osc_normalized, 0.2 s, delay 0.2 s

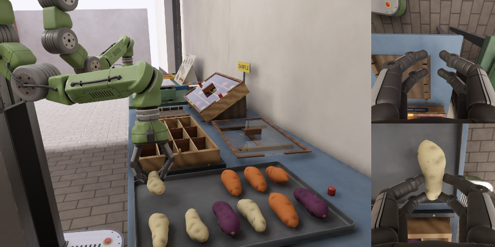R 438 -335 60, 2 -16 -99, -99 -13 0, 27, tips 18 -20 146, 18 23 146, -18 15 145, -18 -18 145. L 276 539 142, 0 0 -100, -12 99 0, 19, tips 19 17 146, 18 -17 146, -18 -17 146, -18 16 147. Base. Camera 489 -951 398, 6 95 -31, 100 -8 -4

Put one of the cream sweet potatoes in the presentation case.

[-0.017, 0.164, 0.150, 0.177, 0.028, -0.024, 0.81, 0.000, 0.000, 0.000, 0.000, 0.000, 0.000, 0.000, 0.000, 0.000, 0.000, 0.000, 0.000, 0.000, 0.000, 0.000, 0.000, 0.000, 0.000, 0.71, 0.000, 0.000, 0.000, 0.000, 0.000, 0.000, 0.000, 0.000, 0.000, 0.000, 0.000, 0.000, 0.000, 0.000, 0.000]
